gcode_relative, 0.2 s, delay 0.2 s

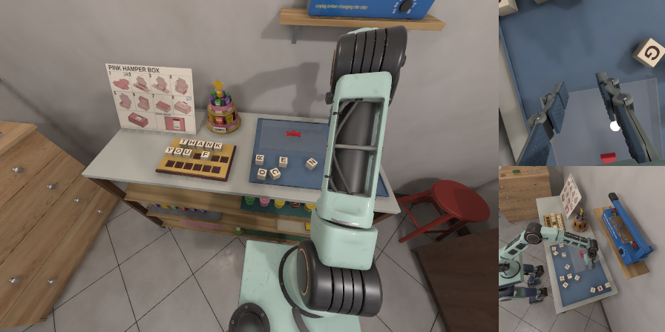R 632 -161 925, 1 -19 -98, -100 -7 1, 43. Base. Camera -7 144 1431, 59 7 -81, 12 -99 0

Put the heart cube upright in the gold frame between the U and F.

G91 G1 X13.6 Y-50.3 Z-1.2 A-1.1 B-0.3 C0.4 S43.1
